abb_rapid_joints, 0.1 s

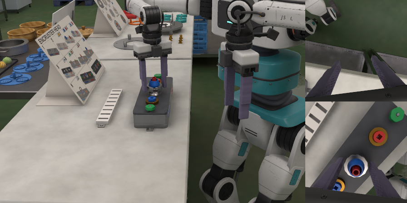R joints 93 54 -90 127 -87 91 -7, 357 -202 87, 0 0 -100, -98 18 0, 67. L joints 113 57 -99 115 106 -95 -143, 401 250 173, 1 0 -100, 35 94 0, 80. Torso joints 357. Base. Camera 1121 940 633, -50 -76 -41, -82 57 -4
T_ROB_R: MoveAbsJ [93.1,54.3,-90.5,126.5,-87.4,90.6,-7.4], vmax, fine, tool0;
T_ROB_R: g_MoveTo 66.8;
T_ROB_L: MoveAbsJ [113.3,57.1,-98.7,114.7,105.6,-94.6,-143.2], vmax, fine, tool0;
T_ROB_L: g_MoveTo 80.0;
Set_torso [356.6];
Set_base [0.0,0.0,0.0];

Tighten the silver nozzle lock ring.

T_ROB_R: MoveAbsJ [92.5,54.4,-90.3,126.6,-87.7,90.5,-35.4], vmax, fine, tool0;
T_ROB_L: MoveAbsJ [113.1,57.1,-98.8,114.8,105.4,-94.4,-143.1], vmax, fine, tool0;
Set_torso [358.6];
